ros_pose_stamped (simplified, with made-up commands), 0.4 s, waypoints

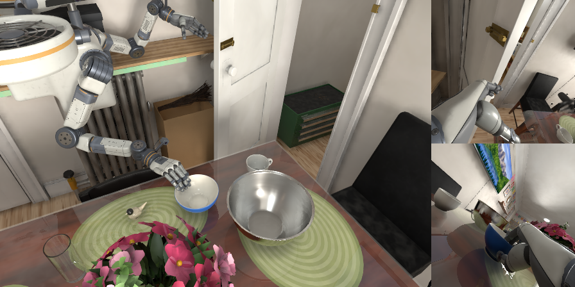R 229 -532 43, 33 -64 -69, 32 -61 72, 2, tips 16 40 122, 20 57 124, 4 57 123, -13 57 122, -27 67 109. L 511 27 349, 12 -83 -54, -98 -17 4, 96, tips 15 12 123, 21 -106 124, 4 -106 125, -13 -107 122, -28 -104 102. Camera 34 -1181 807, 33 69 -65, 90 -43 0
right_pose: {position: {x: 0.2290, y: -0.5321, z: 0.0429}, orientation: {x: 0.893, y: 0.219, z: 0.090, w: 0.383}}
right_gripper: {position: 0.0016}
right_thumb: {thumb_x: 0.0162, thumb_y: 0.0402, thumb_z: 0.1218}
right_index: {index_x: 0.0204, index_y: 0.0567, index_z: 0.1240}
right_middle: {middle_x: 0.0042, middle_y: 0.0570, middle_z: 0.1234}
right_ring: {ring_x: -0.0127, ring_y: 0.0571, ring_z: 0.1219}
right_little: {little_x: -0.0271, little_y: 0.0674, little_z: 0.1088}
left_pose: {position: {x: 0.5113, y: 0.0271, z: 0.3491}, orientation: {x: 0.678, y: -0.558, z: 0.353, w: 0.322}}
left_gripper: {position: 0.0960}
left_thumb: {thumb_x: 0.0150, thumb_y: 0.0120, thumb_z: 0.1231}
left_index: {index_x: 0.0211, index_y: -0.1056, index_z: 0.1242}
left_middle: {middle_x: 0.0040, middle_y: -0.1062, middle_z: 0.1253}
left_ring: {ring_x: -0.0126, ring_y: -0.1069, ring_z: 0.1215}
left_little: {little_x: -0.0281, little_y: -0.1044, little_z: 0.1022}

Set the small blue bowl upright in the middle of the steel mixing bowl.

right_pose: {position: {x: 0.2285, y: -0.5331, z: 0.0469}, orientation: {x: 0.893, y: 0.218, z: 0.091, w: 0.384}}
right_gripper: {position: 0.0006}
right_thumb: {thumb_x: 0.0172, thumb_y: 0.0564, thumb_z: 0.1160}
right_index: {index_x: 0.0204, index_y: 0.0454, index_z: 0.1204}
right_middle: {middle_x: 0.0043, middle_y: 0.0527, middle_z: 0.1230}
right_ring: {ring_x: -0.0118, ring_y: 0.0528, ring_z: 0.1200}
right_little: {little_x: -0.0272, little_y: 0.0660, little_z: 0.1086}
left_pose: {position: {x: 0.5112, y: 0.0271, z: 0.3492}, orientation: {x: 0.678, y: -0.558, z: 0.353, w: 0.322}}
